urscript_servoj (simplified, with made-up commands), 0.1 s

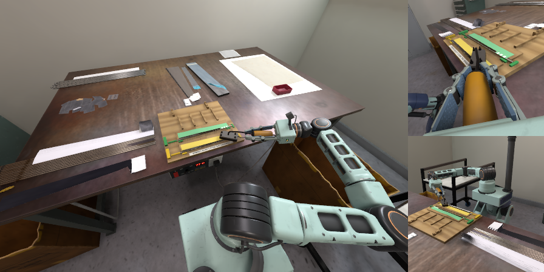R joints 118 99 89 100 -26 83 87, 333 -229 869, 41 86 -29, 91 -40 9, 30. Torso joints 236. Base. Head -18 50. Camera -7 111 1368, 61 -20 -77, -31 -95 0
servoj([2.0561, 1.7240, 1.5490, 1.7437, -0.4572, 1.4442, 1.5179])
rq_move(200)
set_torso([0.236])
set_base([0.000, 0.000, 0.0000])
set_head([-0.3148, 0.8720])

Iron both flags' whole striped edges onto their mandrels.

servoj([1.9512, 1.7227, 1.5672, 1.6778, -0.4448, 1.4097, 1.5308])
rq_move(255)
set_base([0.000, 0.000, 0.0002])
